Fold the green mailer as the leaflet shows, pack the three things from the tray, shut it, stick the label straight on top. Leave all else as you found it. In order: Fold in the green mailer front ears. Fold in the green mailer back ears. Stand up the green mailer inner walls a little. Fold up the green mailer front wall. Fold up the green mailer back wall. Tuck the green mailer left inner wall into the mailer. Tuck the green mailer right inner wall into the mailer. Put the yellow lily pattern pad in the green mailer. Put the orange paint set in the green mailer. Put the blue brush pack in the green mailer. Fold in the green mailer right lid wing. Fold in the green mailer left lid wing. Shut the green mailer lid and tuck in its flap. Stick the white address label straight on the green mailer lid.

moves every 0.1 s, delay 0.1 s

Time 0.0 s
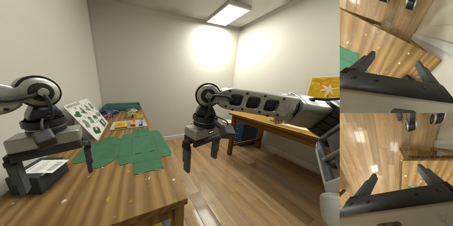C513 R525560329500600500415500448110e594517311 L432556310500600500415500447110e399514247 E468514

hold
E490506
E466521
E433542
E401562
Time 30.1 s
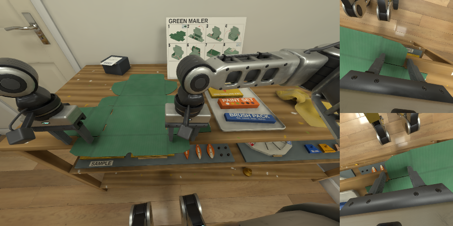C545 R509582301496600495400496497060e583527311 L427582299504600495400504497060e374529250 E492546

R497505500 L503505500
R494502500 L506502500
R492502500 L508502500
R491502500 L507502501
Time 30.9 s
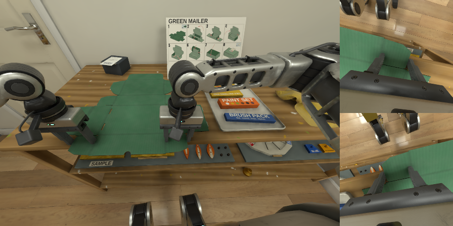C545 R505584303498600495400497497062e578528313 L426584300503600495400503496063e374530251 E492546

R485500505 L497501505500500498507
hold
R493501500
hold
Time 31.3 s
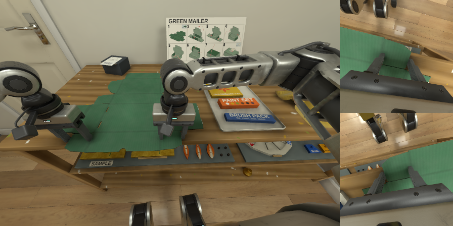C545 R501584305498600495400498497063e574528314 L422584302503600495400503496064e374529250 E492546

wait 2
R493499500 L505499500500501498500
R493497500 L505497501
R493493500500500503507 L506493501500501497500
R493489499500500505500 L507489500500500495500
R492486499500500508500 L508487500501500493500
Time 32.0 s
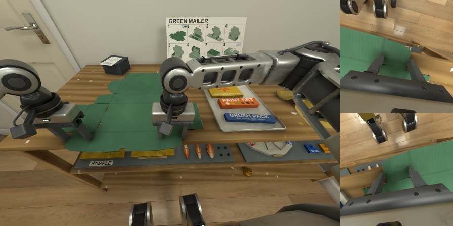C545 R501583305498600495400498497063e574527314 L422583302503600494400503497064e374529250 E492546

R491485500500500510500 L509486500501501491500
R490485500500499511500 L510486500500501489500
R490486500500499511500 L511487500500501489500
R491491500 L509493500500501492500
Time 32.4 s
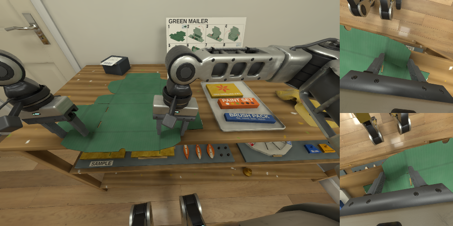C545 R500577305489599495401488498063e578526313 L424576303512599495401512496064e373528248 E492546

R494498500 L506499500
R504504500500500500500 L496504499500501500500
R513509500500500498490 L487509499500501503490
R517518500500499501484 L484518499500500499483
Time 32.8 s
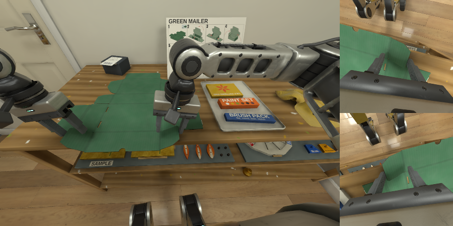C545 R500575305485599495401485498060e580526313 L424575302516599495401516497061e373528247 E492546

R514523500500499507500 L486524500500500493500
R505516500499500506500 L495517500500500494500
R496506500 L504506500
R492501500 L508501500
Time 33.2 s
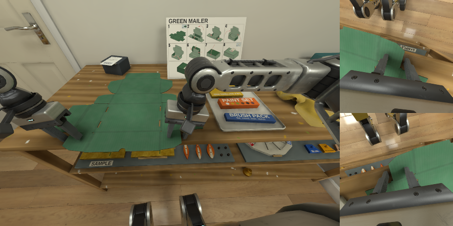C545 R505582305480598494402480497044e588531309 L419583302521598495402521497044e372530242 E492546

R492498500500500501500 L508498500500500499500
R492489500500500506500e502494499 L508488501500500494500
R489478500500500512500 L511478501501500488500
R483474500500500516500 L517475500501500485500
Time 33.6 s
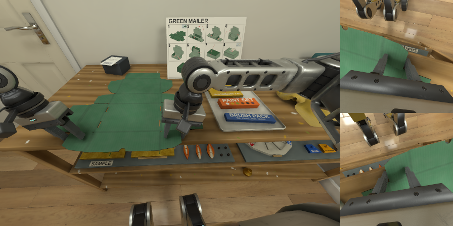C545 R502581305477597494403477497047e587530310 L421580302523597495403523497047e372530243 E492546

R477477500500500516500 L523478500500501484500
R473483499500500514500 L526483501500500486500
R469488499500500511493 L530488501500500489494e500498506
R469495499500500507500 L532495501500500494500e503498511
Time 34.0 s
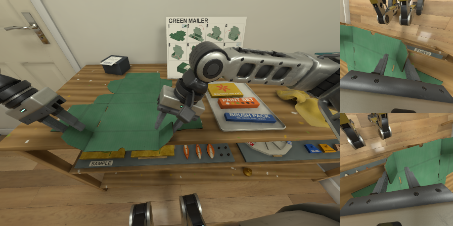C545 R494571304457590494410457497044e589530309 L430571303543590496410543497044e372529242 E492546

R470502499500500502492 L531503501500500499491e504499516
R474512499500500494500 L526512501500500506500
R478519500500500487500 L521519501500500513500
R483525500500500484500 L516525501500500515500
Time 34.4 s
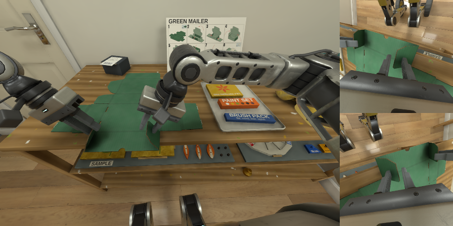C545 R481572304456589494410456497030e577531314 L443572303544590496410544497030e373529249 E492546

R488526500501500486500 L512526500500500514500
R494516500501500492500 L507516500500500509500
R498505500500500497497
L501503500500500499497
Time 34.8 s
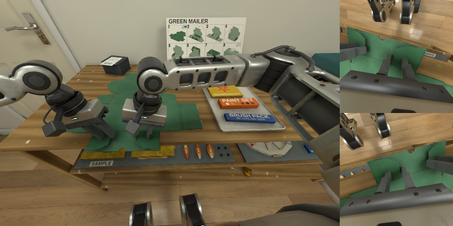C545 R476581304474596494403474497030e561530317 L448581303525597496403525497030e378530260 E492546

R501499500500500503510 L499499500500500497510
R510482500499500513508 L490483499499500487506
R524465501499500521508 L476466499500500479506
R534458501503501516500 L466458499504499484500
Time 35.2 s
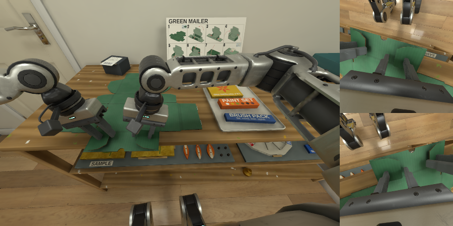C545 R477578304468595494405468498038e566530316 L446578303532595495405532497036e376530256 E492546

R538462503506502505513 L462461502506497495513
R535471517507503494500 L463471516507497506500
R530481533508504487511e507475495 L468481532507497513511
R524492547507503484500e496480500 L474493545506497516500e508490529
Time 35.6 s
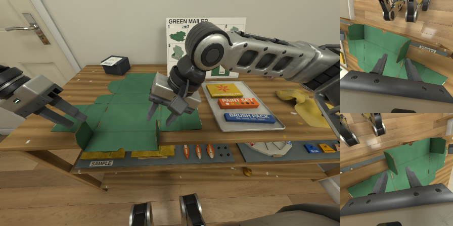C545 R492562307458591502409458497049e586526310 L431562306542591504409542497049e372528243 E492546

R518502553506502485500e489489504 L480503552506498516500e513490536
R510512555507501487500e484496506 L487512556507499514500e515495539
R505518556509501489500 L492518556508499512500e517500536
R503519556509501490500 L494520555508498510500e518501533
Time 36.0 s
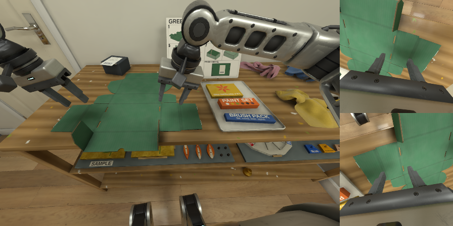C545 R500562329479597513402479497060e582520311 L422562327521597514402521498060e377524257 E492546

R503521553509501491500 L495522553508498510500
R502529544508501492500 L496529545507499509500
R501534533506501494500 L498535534506500506500
R499523518 L499524519504500503500
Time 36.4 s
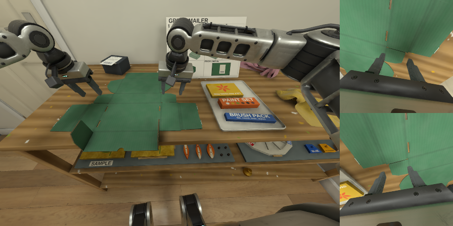C545 R502572351493597525400493497060e574522314 L419572349506597524400507497060e385525271 E492546

R499508506 L500509506
hold
hold
hold
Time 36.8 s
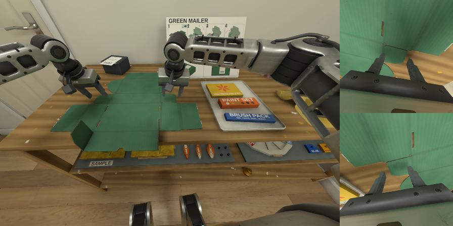C545 R502578356495596527400496497060e571525315 L419578354504596528400505497060e387528273 E492546

hold
R498508499 L499507501
R497514499500501500500 L498514502
R498514500 L499515502
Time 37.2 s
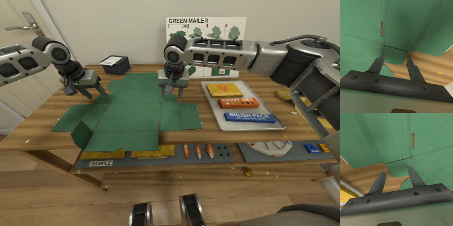C545 R501580356495596527400495497060e571526315 L419580354504596528400505497060e386528273 E492546

R498510500 L501510501
R496506499e496500501 L503505500
R494502500e495497501 L505502500
R492502500 L508502500
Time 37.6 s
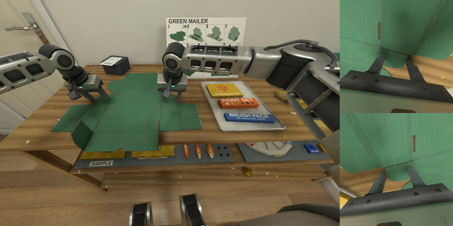C545 R500584356495596528400495498059e570528316 L419584354504596528400505497060e387531273 E492546

R493501500 L508502500
R493499499 L508500500
R493497499 L508497500
R493493499500499502500 L508493500500501498500
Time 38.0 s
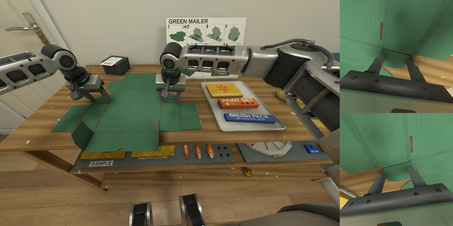C545 R499584356496596527400497499063e569527316 L420584354503596528400504497063e387530274 E492546

R493488499500499504500 L508488500500502497500
R492485499500499507500 L509486500500502494500
R492484499500499509500 L510485501500501491500
R490485499501499510506 L511485501501500490507
